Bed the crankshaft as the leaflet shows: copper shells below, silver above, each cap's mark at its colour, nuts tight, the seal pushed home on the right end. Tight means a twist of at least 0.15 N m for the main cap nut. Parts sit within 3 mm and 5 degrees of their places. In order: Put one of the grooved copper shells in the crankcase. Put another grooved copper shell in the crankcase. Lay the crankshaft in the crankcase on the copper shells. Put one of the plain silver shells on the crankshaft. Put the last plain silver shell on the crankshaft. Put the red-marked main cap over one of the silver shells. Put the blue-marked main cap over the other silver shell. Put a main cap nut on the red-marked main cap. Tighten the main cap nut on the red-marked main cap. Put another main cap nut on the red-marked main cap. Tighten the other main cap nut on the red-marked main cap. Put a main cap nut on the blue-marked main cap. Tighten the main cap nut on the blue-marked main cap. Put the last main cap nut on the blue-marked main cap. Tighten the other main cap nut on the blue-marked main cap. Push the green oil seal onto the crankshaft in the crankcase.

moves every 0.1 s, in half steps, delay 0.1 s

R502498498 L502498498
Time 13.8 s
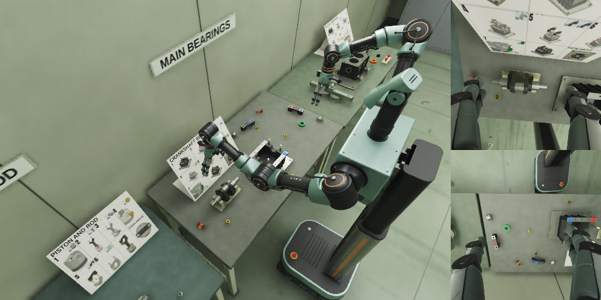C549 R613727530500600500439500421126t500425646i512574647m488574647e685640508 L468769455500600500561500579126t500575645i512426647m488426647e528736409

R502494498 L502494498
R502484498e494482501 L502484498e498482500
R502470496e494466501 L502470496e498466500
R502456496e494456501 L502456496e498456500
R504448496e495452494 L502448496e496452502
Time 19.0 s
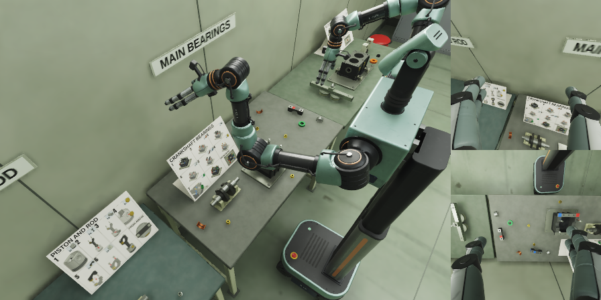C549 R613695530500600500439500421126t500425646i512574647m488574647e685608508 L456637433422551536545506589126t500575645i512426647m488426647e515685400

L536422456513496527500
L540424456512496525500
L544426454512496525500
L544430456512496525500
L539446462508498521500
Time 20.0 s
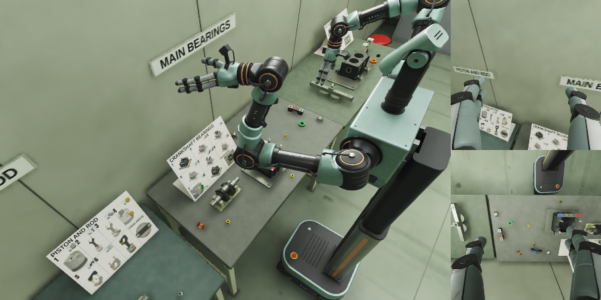C549 R613695530500600500439500421126t500425646i512574647m488574647e685608508 L471609417409517538539506592126t500575645i512426647m488426647e511677395

hold
hold
R506498495 L504496496
R505496493 L503496494
hold
hold
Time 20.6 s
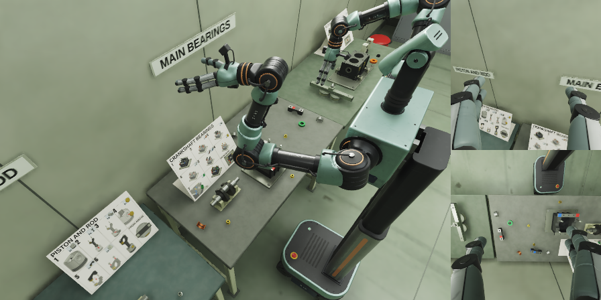C549 R613695529500600500439500421126t500425646i512574647m488574647e685609508 L471609417409517538539506592126t500575645i512426647m488426647e511677395

hold
B500499502
B502496509
B505491519
B508485531
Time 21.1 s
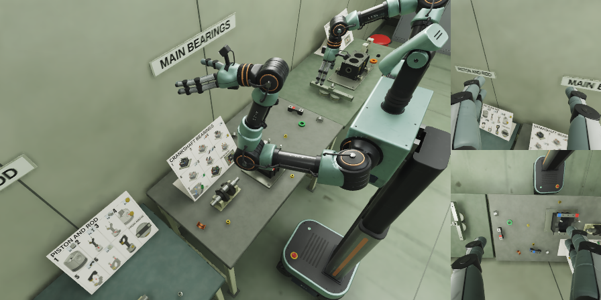C549 R611695529500600500441500419126t500425646i512574647m488574647e684608509 L471609415408517536537506593126t500575645i512426647m488426647e511677394

B510480542
B513476552
B516472561
B518470567
B519468572
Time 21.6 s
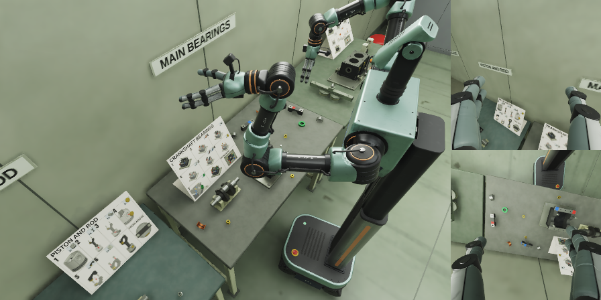C549 R589695537500600500457500410126t500425646i512574647m488574647e666608529 L473609399403517518520506598126t500575645i512426647m488426647e515677386

B520466577
R502498498 B520465577
B520465577
B520466575
B519468571
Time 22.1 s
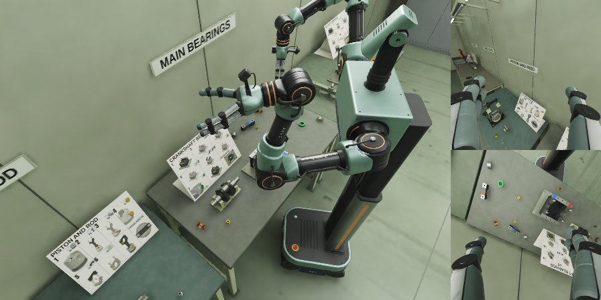C549 R554695541500600500484500401126t500425646i512574647m488574647e631608554 L482609374402517490491506599126t500575645i512426647m488426647e526677374

B518470567
B515473560
B512478550
B510482540
B507487529
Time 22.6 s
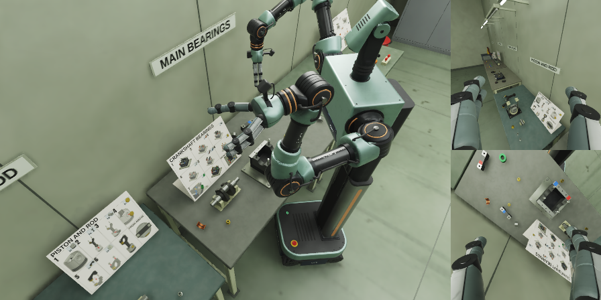C549 R525695536501600500507500400126t500425646i512574647m488574647e596608567 L493609358407517468469506595126t500575645i512426647m488426647e537677367

B504492518
hold
hold
hold
hold
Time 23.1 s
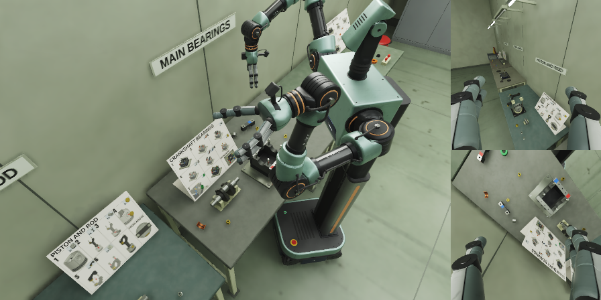C549 R521695534500600500511500401126t500425646i512574647m488574647e587609569 L496609354408517464464506593126t500575645i512426647m488426647e540676365

hold
hold
hold
hold
hold
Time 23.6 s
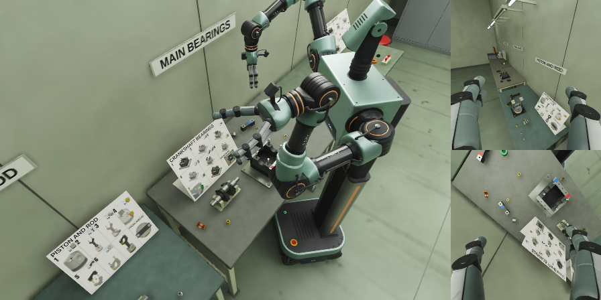C549 R521695534500600500511500401126t500425646i512574647m488574647e587608568 L496609354408517464464506593126t500575645i512426647m488426647e540677366

R502498498498502500500t500501500i500499500m500499500
R487496493490512501500t500509500i500491500m500491500
R471494489480522502500t500512500i500488500m500488500
R454494482468534503500t500511499i500489499m500489499
R440496478458546502500t500508499i500490499m500490499
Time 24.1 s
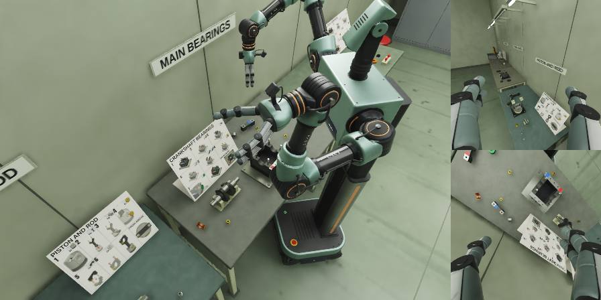C549 R516694531499599489500489401111t500435646i512563647m488563647e586610569 L496609354408517464464506593126t500575645i512426647m488426647e540677366

R433502476450550499500t500506500i500489500m500489500
R432510478445550497500t500506500i500488500m500488500
R434524482443550493500t500506500i500488499m500488499
R439536488445550491500t500507500i500488494m500488494
R447550497449546491500t500508500i500487488m500487488
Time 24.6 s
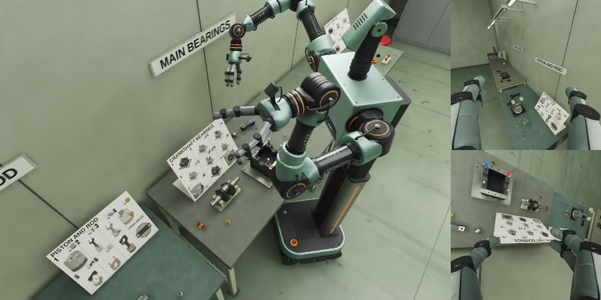C549 R497698525488584447456447427083t500446646i512546646m488546646e578623578 L496609354408517464464506593126t500575645i512426647m488426647e540677366

R452562505453546490500t500509499i500487486m500487486
R463576514457546492500t500509495i500489490m500489490
R472588521463548492500t500509491i500497495m500497495
R483600534469548491500t500510489i500498499m500498499
R492608543475550490500t500512489i500497500m500497500
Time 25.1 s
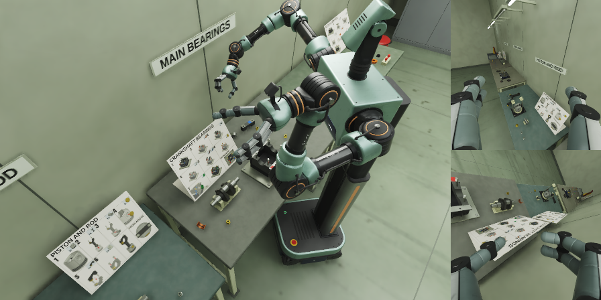C549 R485718528466560427429433478052t500460639i512529631m488529631e574644587 L496609354408517464464506593126t500575645i512426647m488426647e540676366

R505604548485546491500t500510493
R513592549491540491500t500505498i500498499m500498499
R519592552495540490500t500494503i500499500m500499500
R528602564501544488500t500498499e543568512
R534594565505540487500t500501498e543560510
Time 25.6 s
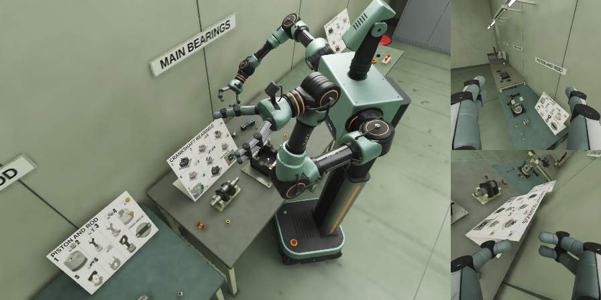C549 R486746543443555440423439518042t500468632i512526630m488526630e580663592 L496609354408517464464506593126t500575645i512426647m488426647e540676366

R534580559505534487500e522530504
R533566553507530487500t500502499e504506500
R533558549507526489500t500503500e500498500
R530544539507520491500t500503500e498496500
R527536532507516491500e498498500
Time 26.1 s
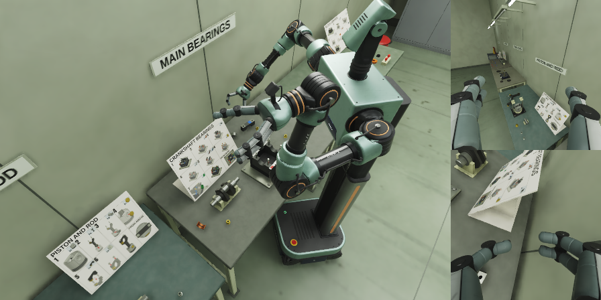C549 R494767559434564461425446538038t500471630i512526631m488526631e586672593 L496609354408517464464506593126t500575645i512426647m488426647e540677366

R529532531505516491500e500498500
R529530533505516491500e500500500
R527526532505514491500e500500500
R525522526505512491500e500500500
R522518524505510493500e500500500
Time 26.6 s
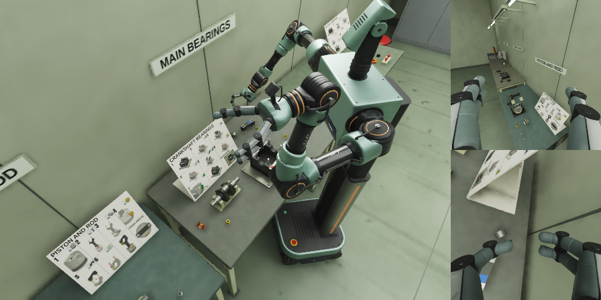C549 R500777568435571473426450546036t500473630i512526631m488526631e587672593 L496609354408517464464506593126t500575645i512426647m488426647e540677366

R520516522505510493500e518514502
R520516520505510493500e514512501
R522516522505510493500e488490499
R523516526505510493500
R523516526505512493500
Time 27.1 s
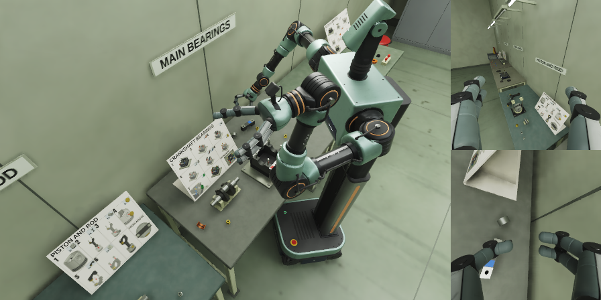C549 R506782574438576482428453550036t500473630i512526631m488526631e588673593 L496609354408517464464506593126t500575645i512426647m488426647e540677366

R530524535507516489500
R545534548509520485500
R556538557508524483500
R542522540507518487500
R520506516e490496497
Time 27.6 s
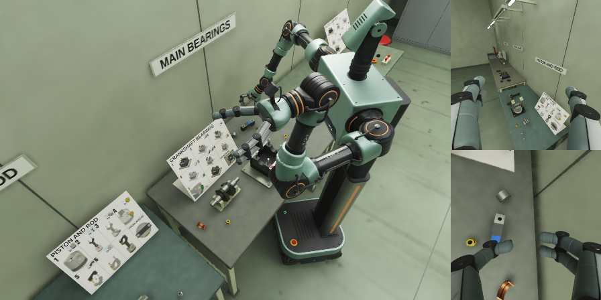C549 R516791587445584497432458560036t500473630i512526631m488526631e581670592 L496609354408517464464506593126t500575645i512426647m488426647e540677366

Re486494497
hold
hold
hold
hold
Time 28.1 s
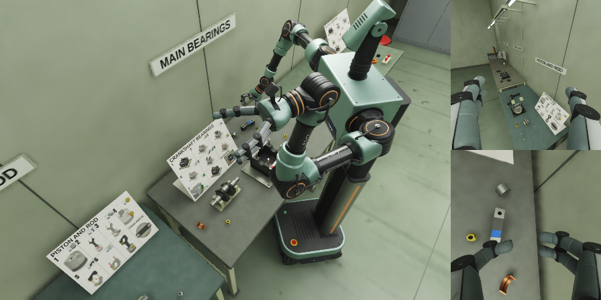C549 R516792587446584498432458560036t500473630i512526631m488526631e580669592 L496609354408517464464506593126t500575645i512426647m488426647e540677366

hold
hold
R502496502498502500500
R499494506496504498500
R495490515492506499500
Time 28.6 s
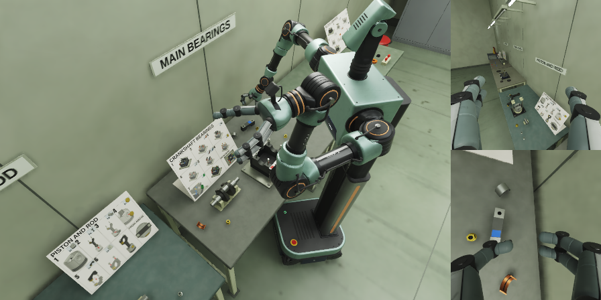C549 R517792588446584498433459561036t500473630i512526631m488526631e580669592 L496609354408517464464506593126t500575645i512426647m488426647e540677366

R496490522490508497500
R501492530489512495500
R506494540487516491500e537522504
R514500545487520489500e545532504
R523506552489526485500
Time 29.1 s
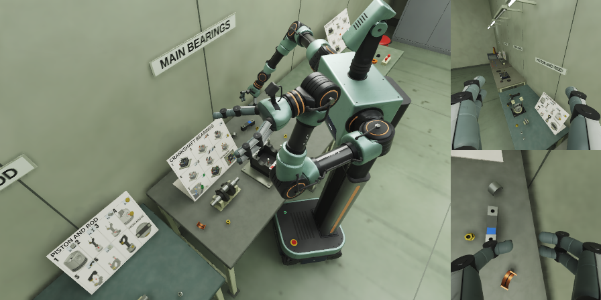C549 R516791596451587494438470572036t500473630i512526631m488526631e588673593 L496609354408517464464506593126t500575645i512426647m488426647e540677366

R533514551488530481500
R543522552490534477500
R551530547491536473500
R558536541493540471500
R559538530493540471500
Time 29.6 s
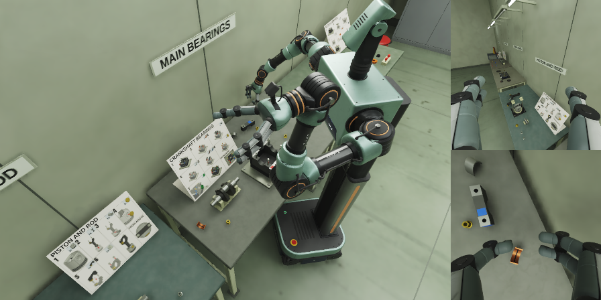C549 R527798610469595497459489591036t500473630i512526631m488526631e599686592 L496609354408517464464506593126t500575645i512426647m488426647e540677366

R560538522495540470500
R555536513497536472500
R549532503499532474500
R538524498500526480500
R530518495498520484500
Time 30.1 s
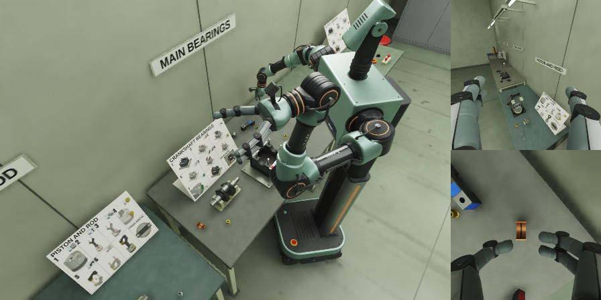C549 R541808615494600500490499600036t500473630i512526631m488526631e602701586 L496609354408517464464506593126t500575645i512426647m488426647e540677366

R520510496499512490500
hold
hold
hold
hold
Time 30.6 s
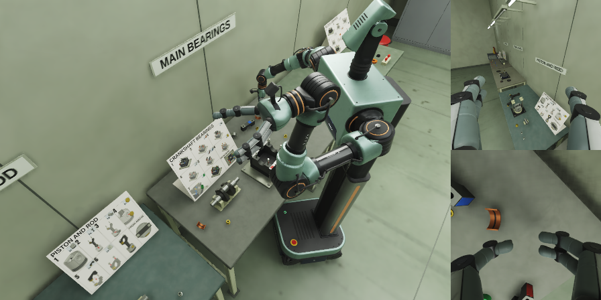C549 R545810614500600500498500600036t500473630i512526631m488526631e602705584 L496609354408517464464506593126t500575645i512426647m488426647e540677366

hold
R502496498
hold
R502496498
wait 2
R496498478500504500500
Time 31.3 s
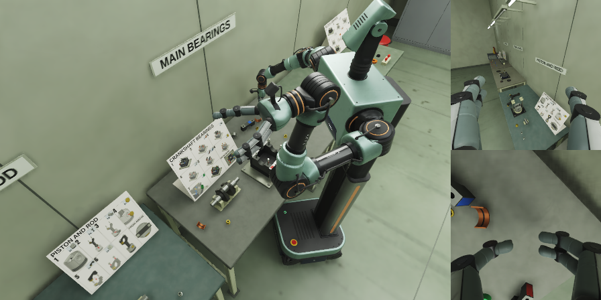C549 R544810614500600500498500600036t500473630i512526631m488526631e602705585 L496609354408517464464506593126t500575645i512426647m488426647e540677366

R490498459500506500500
R484498439500508500500
R479496428500510500500
R479496426502510500500
R481498429500508500500
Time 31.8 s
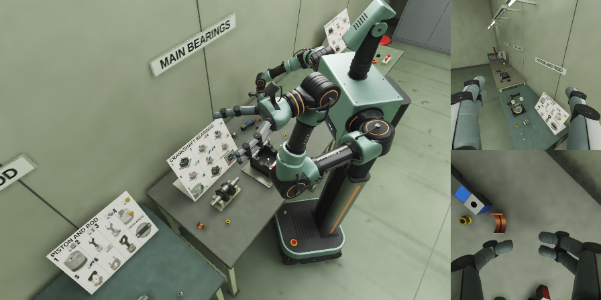C549 R541810603500600500504500600036t500473630i512526631m488526631e603706584 L496609354408517464464506593126t500575645i512426647m488426647e540677366

R485498445500506500500
R488498459500506500500
R496498478
hold
hold
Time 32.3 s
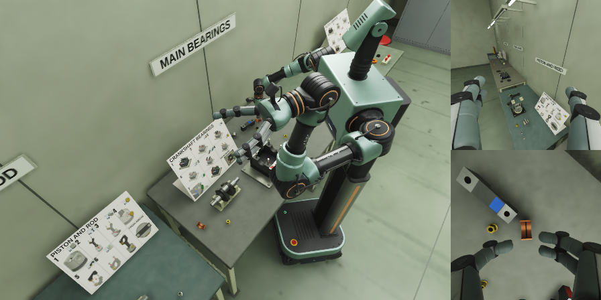C549 R537810590500600501510499600036t500473630i512526631m488526631e604710581 L496609354408517464464506593126t500575645i512426647m488426647e540677366

R502518500502500500500
R504538500504500500500
R504548500506500501500
R504550502506500501500
R504542500504500500500
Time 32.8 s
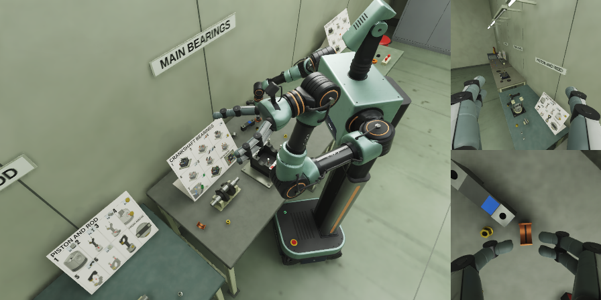C549 R537817590500600503510497599036t500473630i512526631m488526631e604717576 L496609354408517464464506593126t500575645i512426647m488426647e540677366

R502532498
R502522500
R502514500
R502506500
hold
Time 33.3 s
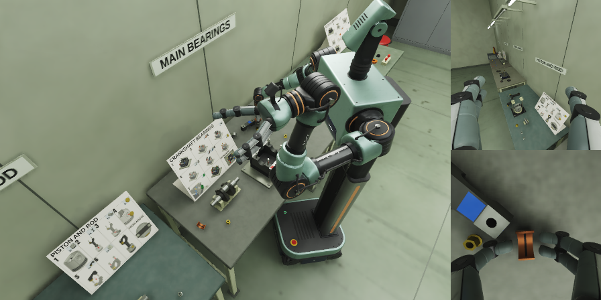C549 R537826590501600504510496599036t500473630i512526631m488526631e601724570 L496609354408517464464506593126t500575645i512426647m488426647e540677366

hold
hold
R502500498
R502504500
R502506500
R502506500
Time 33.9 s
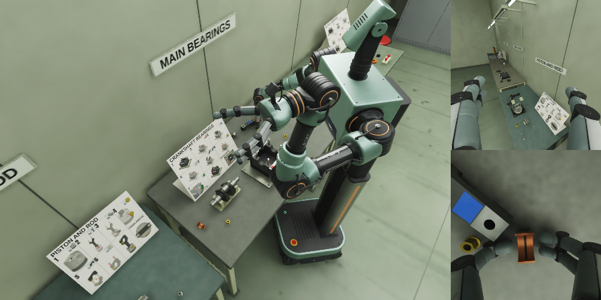C549 R537827590501600504510495599036t500473630i512526631m488526631e601725569 L496609354408517464464506593126t500575645i512426647m488426647e540677366

R502506498
R502506500
R502496500
hold
hold
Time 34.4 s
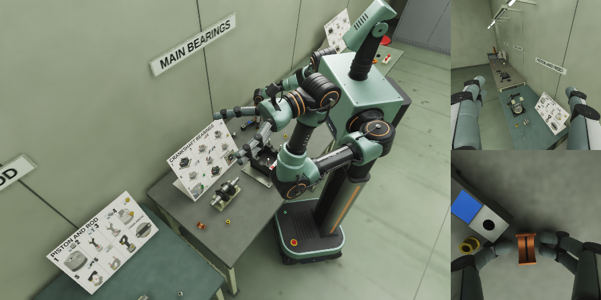C549 R537828590501600504510496599036t500473629i512526631m488526631e600726568 L496609354408517464464506593126t500575645i512426647m488426647e540677366

hold
hold
hold
Rt500504500i500495500m500495500
hold
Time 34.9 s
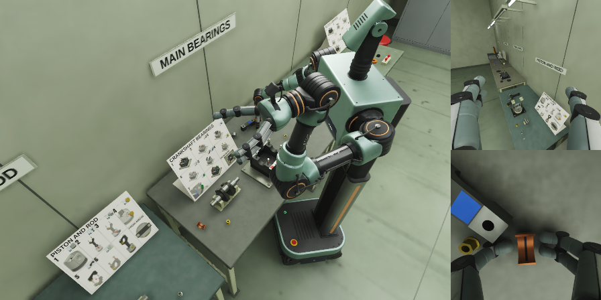C549 R537828590501600504510496599036t500473629i512526631m488526631e601725568 L496609354408517464464506593126t500575645i512426647m488426647e540677366

Ri500495500m500495500
Rt500503500i500495500m500495500
Ri500495500m500495500
Rt500503500i500495500m500495500
Rt500503500i500495500m500495500
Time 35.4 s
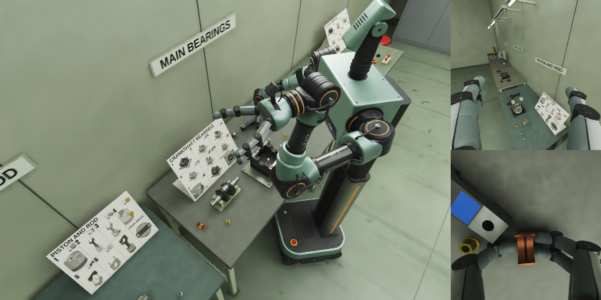C549 R537828590501600504510496599023t500478630i512518631m488518631e601725568 L496609354408517464464506593126t500575645i512426647m488426647e540677366

Rt500504500i500495500m500495500
Rt500500499i500499500m500499500
R502500500t500503498i500498498m500498498
R502502500t500506496i500496497m500496497
R502502500t500508496i500495497m500494497
R502504500
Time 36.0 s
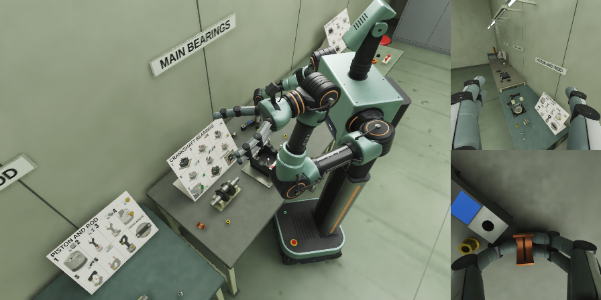C549 R537828590501600504510496599018t500480629i512515630m488515630e600725568 L496609354408517464464506593126t500575645i512426647m488426647e540677366

Rt500508497i500494498m500493498
hold
hold
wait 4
R502494500
R502488500
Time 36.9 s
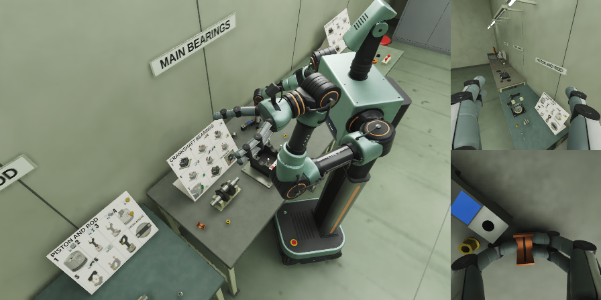C549 R537828590500600504510496599018t500480629i512515630m488515631e600726568 L496609354408517464464506593126t500575645i512426647m488426647e540677366

R502474500
R502454498t500509494
R503428488
R505410471500504500500
R506418441500514500500
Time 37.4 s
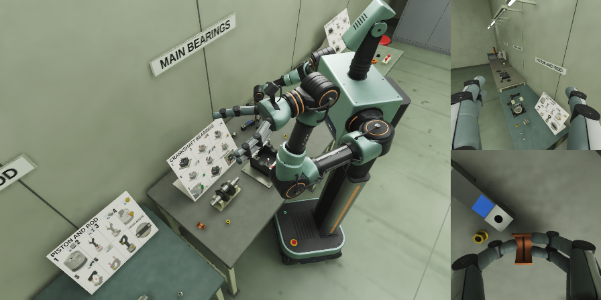C549 R537818589500600505510495599017t500479630i512514630m488514630e604718575 L496609354408517464464506593126t500575645i512426647m488426647e540677366

R508434417498526500500
R507442405496532500500
R505446405496532500500
R505446405498532500500
R509446405498534500500
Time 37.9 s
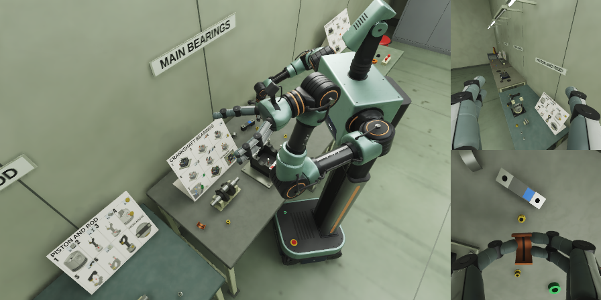C549 R538800568500600503532497595017t500479630i512514630m488514630e608707583 L496609354408517464464506593126t500575645i512426647m488426647e540677366

R509444405496534500500
R507444409496532500500
R505448411498530502500
R504454419498528502500
R506464435498522500500
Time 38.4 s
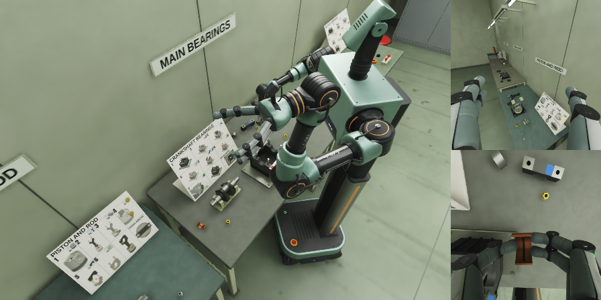C549 R540786543500600502559499581017t500479630i512514630m488514630e610715577 L496609354408517464464506593126t500575645i512426647m488426647e540677366

R506472453498516500500t500510494i500496499m500495498
R504484476
hold
hold
hold
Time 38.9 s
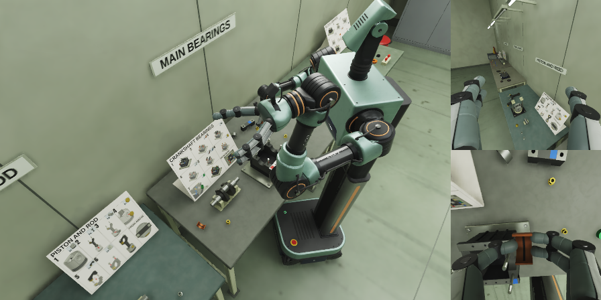C549 R540780532500600500568500573017t500480630i512514631m488514631e611724569 L496609354408517464464506593126t500575645i512426647m488426647e540677366

hold
hold
hold
R502500500
hold
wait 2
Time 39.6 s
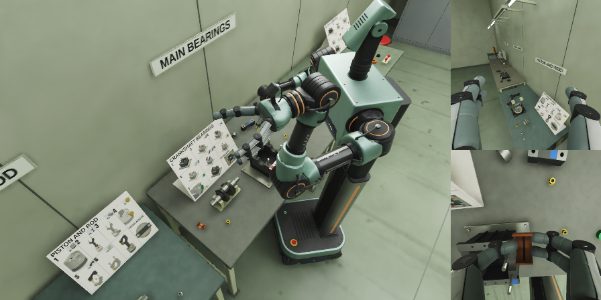C549 R540780532500600500568500573017t500480630i512514631m488514631e611724568 L496609354408517464464506593126t500575645i512426647m488426647e540677366

B501503500
B503513501
B505527503
B508540505
B510549506
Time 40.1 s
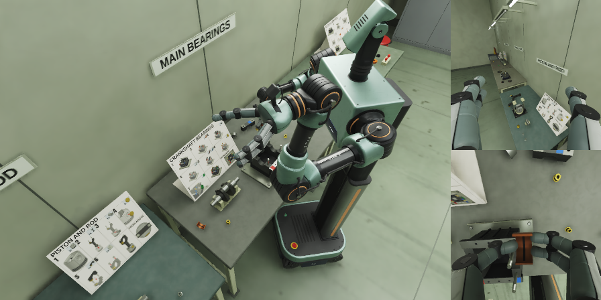C549 R539781526500600499568501574017t500480630i512514631m488514631e610724562 L496608349408516463464507593126t500575645i512426647m488426647e540677359

B511556507
R502498496 B512560507
B512557506
B510552506
B509545506
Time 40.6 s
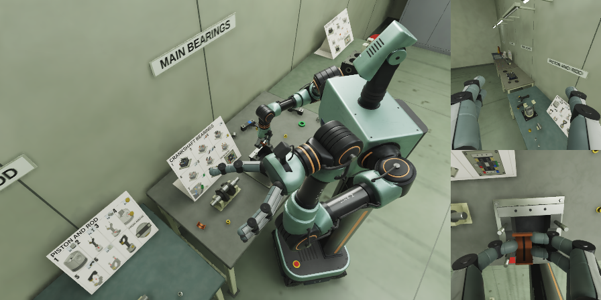C549 R535780490500600501566500575017t500480630i512514631m488514631e605724532 L496609310409517461462505592126t500575645i512426647m488426647e540677327

B507533504
B504521502
hold
hold
hold
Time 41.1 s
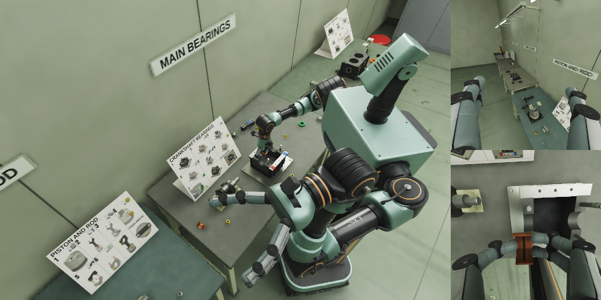C549 R533780476500600501565500576017t500480630i512514631m488514631e603724516 L497609295410517460461505592126t500575645i512426647m488426647e540676311

hold
hold
hold
hold
hold
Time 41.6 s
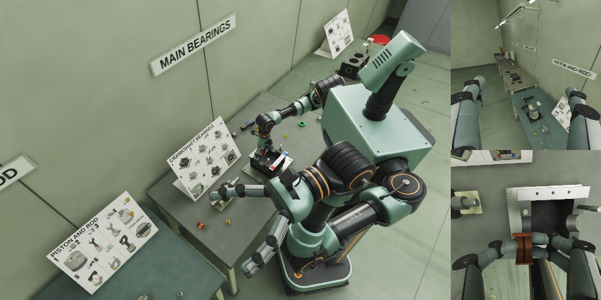C549 R533780477500600500565500576017t500480630i512514631m488514631e603724516 L497609297410517460461506592126t500575645i512426647m488426647e540677311

hold
hold
R503522506506500495500
R503546506513500491500
R504562504517502486500
